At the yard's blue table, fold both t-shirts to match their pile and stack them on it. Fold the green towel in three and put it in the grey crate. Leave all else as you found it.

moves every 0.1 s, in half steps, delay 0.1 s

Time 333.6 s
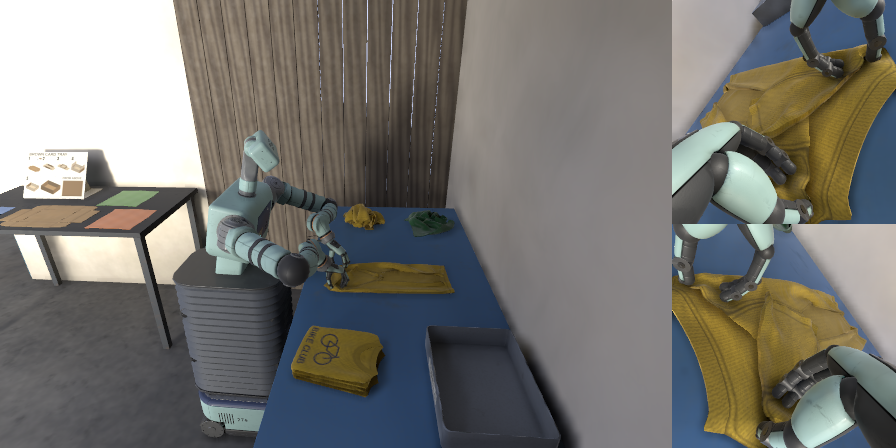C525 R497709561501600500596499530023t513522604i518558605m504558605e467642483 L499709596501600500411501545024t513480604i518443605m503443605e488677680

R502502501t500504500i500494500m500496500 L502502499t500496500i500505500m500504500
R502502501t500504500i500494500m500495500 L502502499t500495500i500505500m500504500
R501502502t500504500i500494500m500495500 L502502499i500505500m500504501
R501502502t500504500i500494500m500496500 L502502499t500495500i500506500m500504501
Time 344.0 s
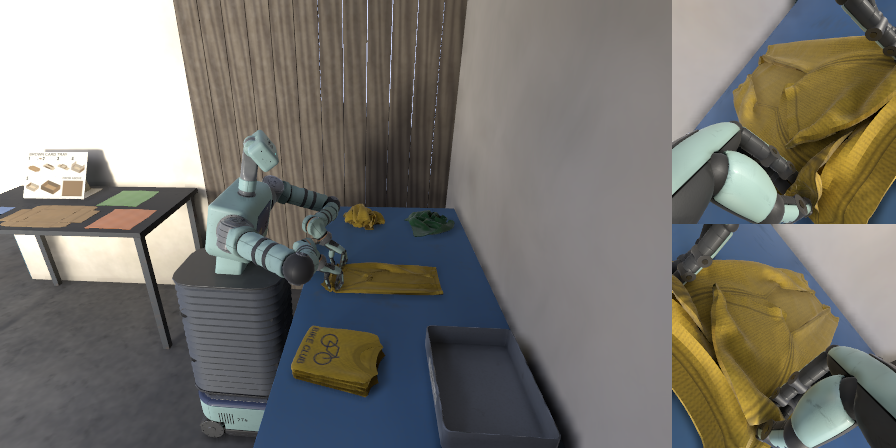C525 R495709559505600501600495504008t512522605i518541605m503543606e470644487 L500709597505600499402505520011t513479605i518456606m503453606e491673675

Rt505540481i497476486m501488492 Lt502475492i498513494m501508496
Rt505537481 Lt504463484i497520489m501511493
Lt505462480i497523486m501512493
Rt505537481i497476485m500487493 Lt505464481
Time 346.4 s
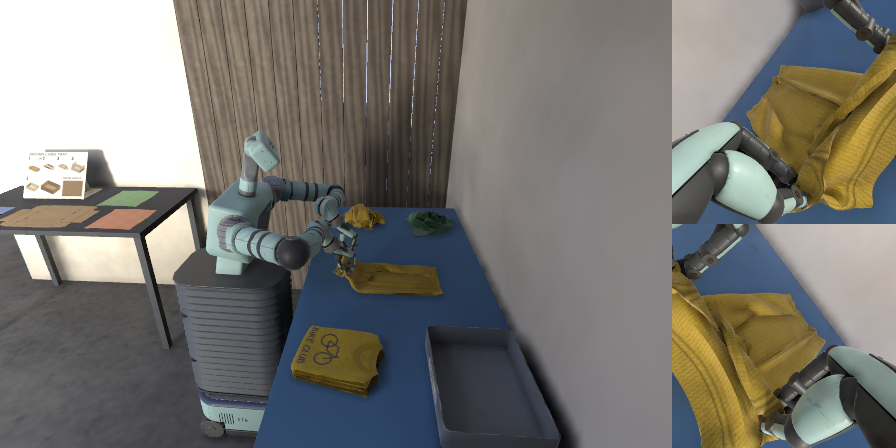C525 R507689558501600500599499511002t513526605i518541605m503542606e467629484 L512689597501600500404501527001t514472604i518459605m503459605e496658676

R546426498500500494500 L544428498499502496500e508466494
R544424498500500494500 L544426499500502494500e508466494
R542426497500502494500 L542426499500500494500e506466491
R542426499 L540426498500500494500e507466489
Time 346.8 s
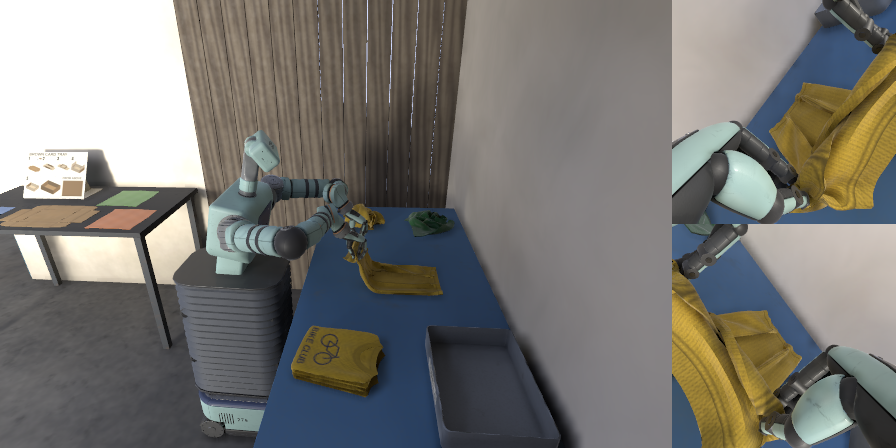C525 R518673557505600500599495510002t513527605i518541605m503542606e466622485 L522673596505600500404505528001t514472604i518459605m503459605e498650675

R537426500500500494500 L537426500500502494500e505468489
R535428499500500494500 L535428501500502494500e506470487
R534426499500502494500 L533424501500500494500e504470485
R531426500498502491500 L531426500500500494500
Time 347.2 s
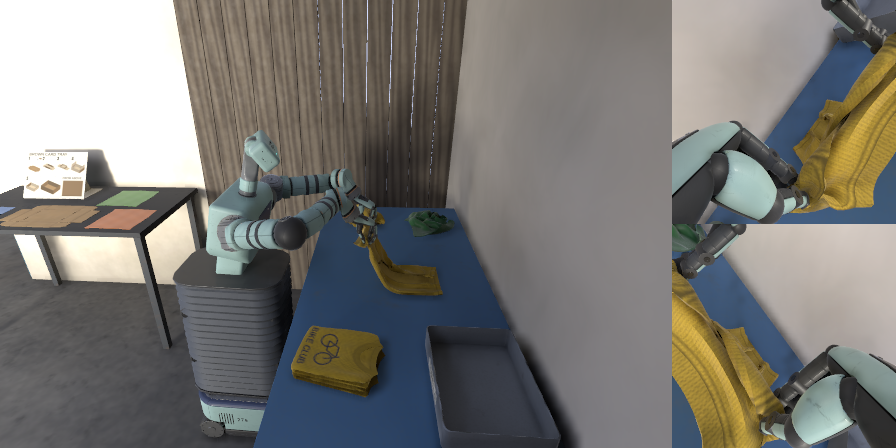C525 R527657557508600500599492509002t513527605i518541605m503542606e465616487 L531657596509600500405508529001t514472604i518459605m503459605e499642673

R531424500498500491500 L531426500498500491500
R531426500500500492500 L531426500498500491500
R531424500500500492500 L531424500498500491500
R529424500498500491500 L529424500501500490500
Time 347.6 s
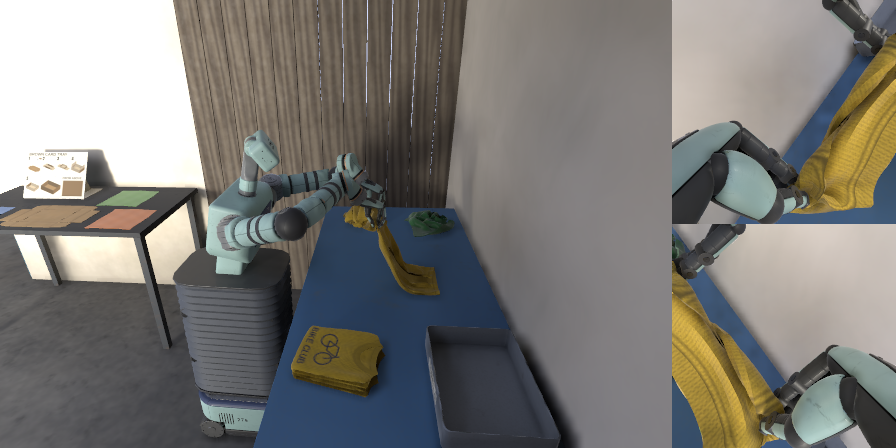C525 R535641557514599499599486509002t513527605i518541605m503542606e466610491 L539641595514599499405514528001t514472604i518459605m503459605e499634669

R527424499499500489500 L527424501501500490500
R525428501499500489500 L525426501498500491500
R521430499498500491500 L520430501498500491500
R516432502498500491500 L516432502498500491500e500482477
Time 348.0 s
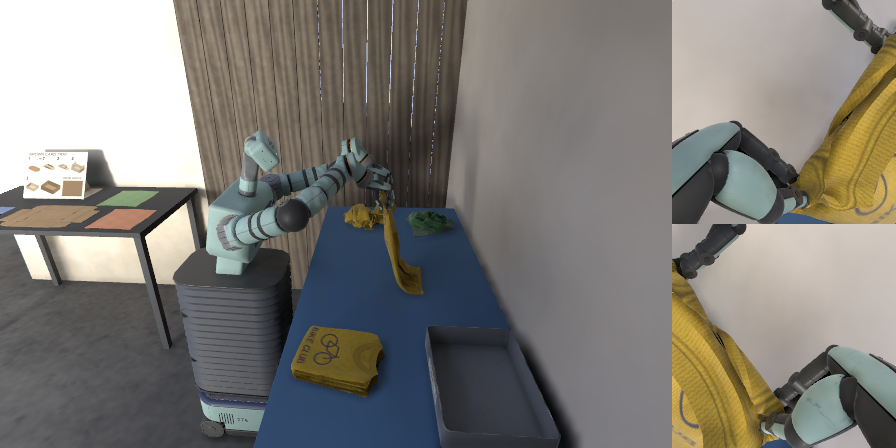C525 R541625556520598498598480509002t513527605i518541605m502542606e467606495 L545625595520598498406519528001t514472604i518459605m503459605e499626665

R514436504500500492500e502478523 L512434503499500489500
R509440505500500492500 L509440505500500492500
R503442505498500491500 L505442505500500492500
R499446504498502491500 L501446504500500492500
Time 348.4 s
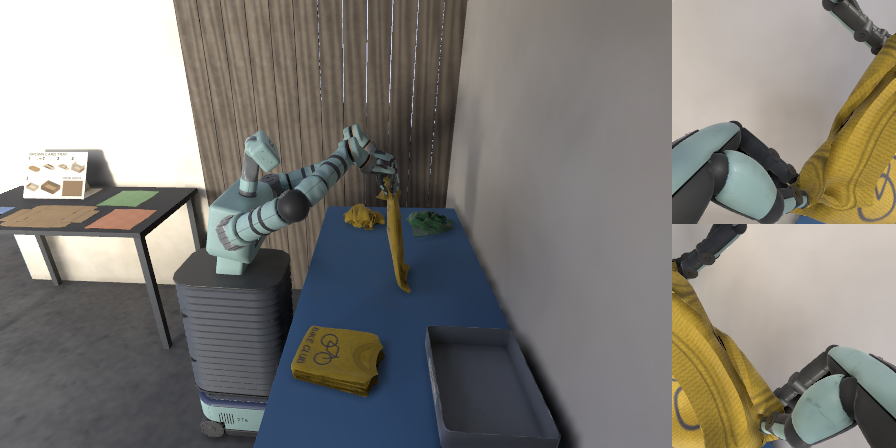C525 R545612557525597498596475509002t513527605i518541605m502542606e467601500 L549611596525597498407525528001t514472604i518459605m503459605e499620660

R499448504500502492500 L499450504500500494500
R499450504500500494500 L501452504498502493500
R501452504500500494500 L501452504498502491500
R501454504500500494500 L498454506500500494500
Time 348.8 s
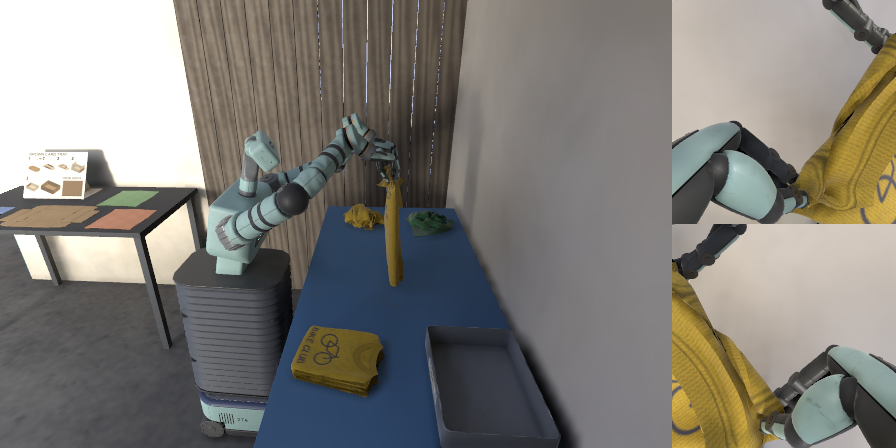C525 R545601558530595497595470509002t513527605i518541605m502542606e467597504 L550601596530595497409530529001t514472604i518459605m503459605e497614658

R499456504498500493500 L496456505500500494500
R497458503498500491500 L497458503500500492500
R496460505500502492500 L498460506500500494500
R497466503500502494500 L498464506500500494500
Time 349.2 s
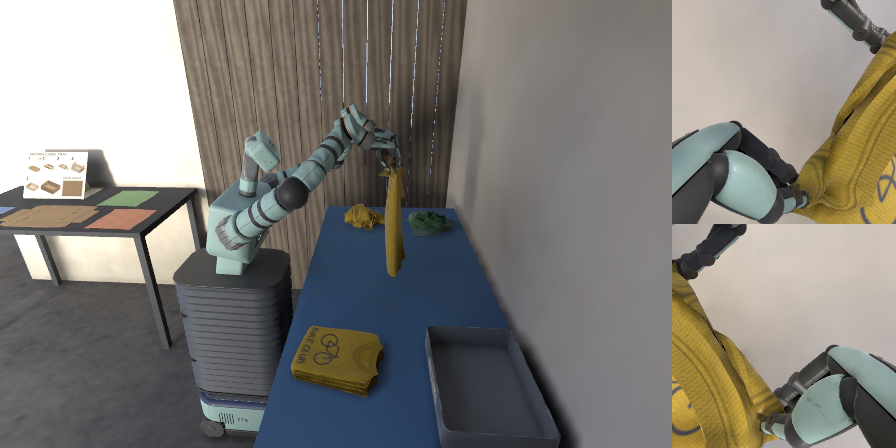C525 R546592558535594496594466509002t513527605i518541605m502542606e466594507 L550592597535594497410534529001t514472604i518459605m503459605e495610656

R497474503499500496500 L497474503
R498482501 L498482501499500496500
L498490501
R498496501501500498500
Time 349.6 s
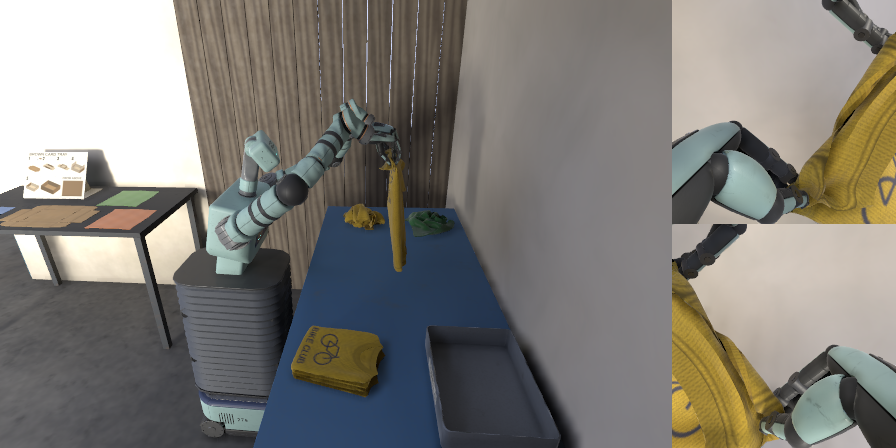C525 R546587559537593496593464509002t513527605i518541605m502542606e466592509 L551587597537593496412537529000t514472604i518459605m503459605e494607655

hold
hold
hold
hold
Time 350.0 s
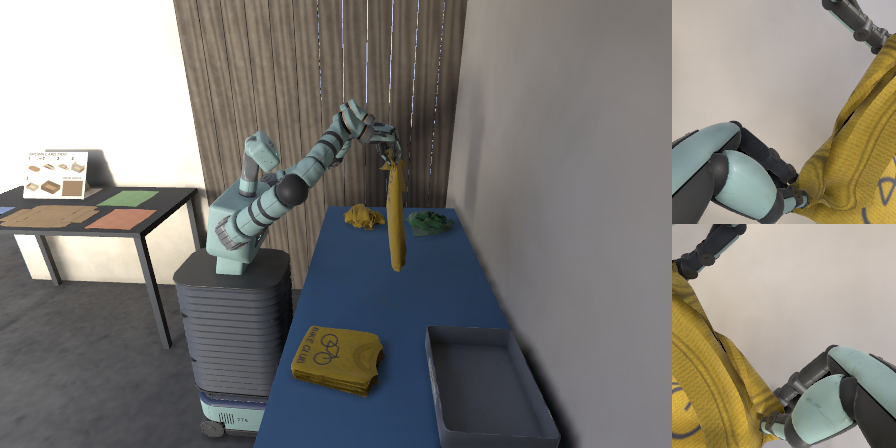C525 R546587559537593496593463508002t513527605i518541605m502542606e466592509 L551587598537593496412537529000t514472604i518459605m503459605e494607655

L495498503
hold
L496496501
hold
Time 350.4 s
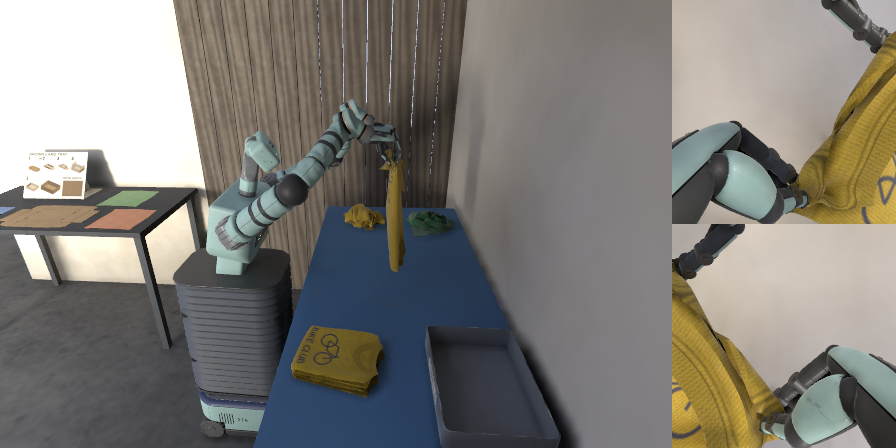C525 R546587559537593496593463508002t513527605i518541605m502542606e466592509 L551587598537593496412537529000t514472604i518459605m503459605e494607655

hold
hold
hold
hold
